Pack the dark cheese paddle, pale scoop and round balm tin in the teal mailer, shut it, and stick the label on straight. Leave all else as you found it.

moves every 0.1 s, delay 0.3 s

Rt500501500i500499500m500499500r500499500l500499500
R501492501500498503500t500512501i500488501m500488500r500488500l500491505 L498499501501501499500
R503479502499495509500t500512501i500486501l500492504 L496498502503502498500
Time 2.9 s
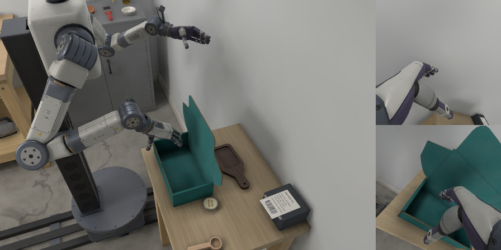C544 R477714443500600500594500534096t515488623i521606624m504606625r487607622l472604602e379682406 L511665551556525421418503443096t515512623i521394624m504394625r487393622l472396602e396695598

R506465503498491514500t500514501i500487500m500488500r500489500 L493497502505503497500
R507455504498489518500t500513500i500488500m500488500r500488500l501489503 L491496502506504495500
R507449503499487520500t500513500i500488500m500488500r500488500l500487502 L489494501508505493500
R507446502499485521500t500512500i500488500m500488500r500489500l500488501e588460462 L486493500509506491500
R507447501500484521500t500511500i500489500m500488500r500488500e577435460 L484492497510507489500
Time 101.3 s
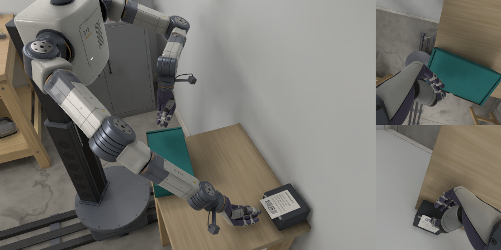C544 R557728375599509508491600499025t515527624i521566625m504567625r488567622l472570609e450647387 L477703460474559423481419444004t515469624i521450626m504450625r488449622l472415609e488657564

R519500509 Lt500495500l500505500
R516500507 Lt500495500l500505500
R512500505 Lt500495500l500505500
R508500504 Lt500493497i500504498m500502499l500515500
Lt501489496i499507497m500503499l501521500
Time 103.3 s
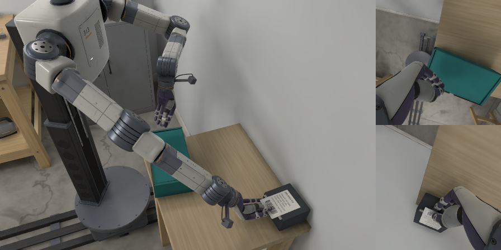C544 R567728380599509508491600499000t515538625i521552626m504552626r488552622l472553610e458652401 L477703460474559424481419444000t515459624i521449626m504451625r488449622l473447609e488657564

R492484497i499491496
R491482497t501512496i499491497m500495498
R492482497
R494487498
R498494499
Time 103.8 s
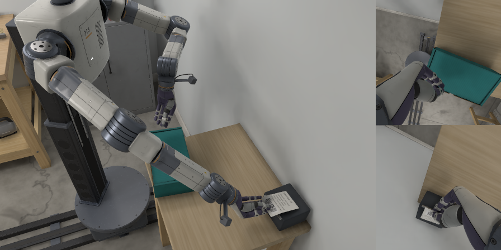C544 R565722379599509508491600499000t515540624i521551626m504552625r488547622l472549610e456645394 L477703460474559424481419444000t515459624i521449626m504451625r488449622l473447609e488657564

hold
hold
hold
R493489498495497498500
R486479498489494495500
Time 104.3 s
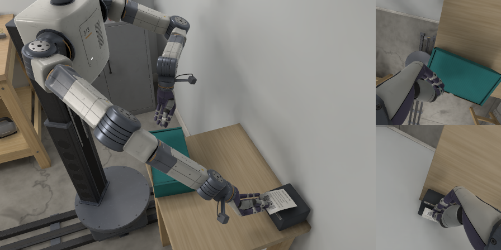C544 R563718378599509508491600499000t515540624i521550626m504552625r488547622l472549610e454638389 L477703460474559424481419444000t515459624i521449626m504451625r488449622l473447609e488657564

R477473499485491492500
R469475506484488491500
R459480515485484489500
R452485523488480488500
R448487527492476490500
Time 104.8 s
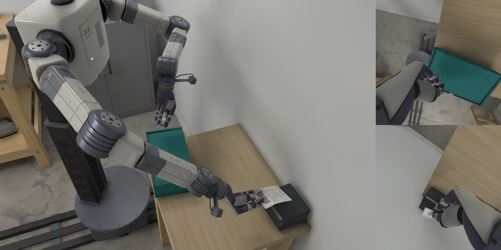C544 R556709379599503517500599483000t515540624i521550626m504552625r488547622l472549610e446634380 L477703460474559424481419444000t515459624i521449626m504451625r488449622l473447609e488657564

R447489528496472495500
R449493529498471502500
R450496530497470507500
R453500533495471512500
R454504535493473515500
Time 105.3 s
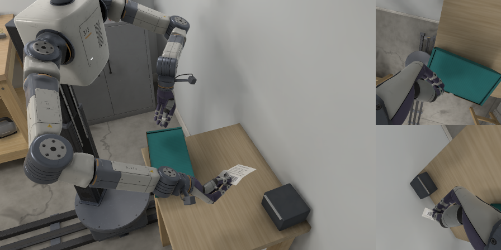C544 R530702392584495554523593473000t515540624i521550626m504552625r488547622l472549610e416640365 L477703460474559424481419444000t515459624i521449626m504451625r488449622l473447609e488657564

R455507539490475516500
R456508542487478516500
R458507547485480516500e510480501
R462504548485483514500e512491503
R467502546486486512500
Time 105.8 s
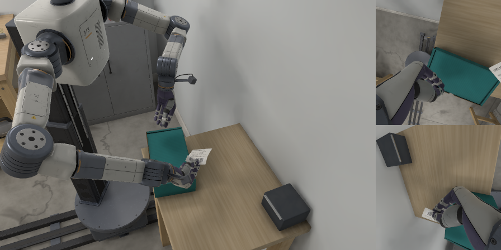C544 R505703412549519585516594470000t515540624i521550626m504552625r488547622l472549610e409628361 L477703460474559424481419444000t515459624i521449626m504451625r488449622l473447609e488657564

R472499541487488509500e519494505
R479499532490491506500e516499504
R485499523492493504500e513501503
R492499512
hold
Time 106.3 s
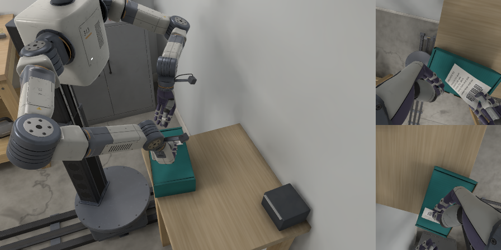C544 R486705435519547586508587450000t515540624i521550626m504552625r488547622l472549610e415621362 L477703460474559424481419444000t515459624i521449626m504451625r488449622l473447609e488657564

hold
hold
R501508495500500501500 L501505494
R502515489 L502510489
R502519486 L502513485
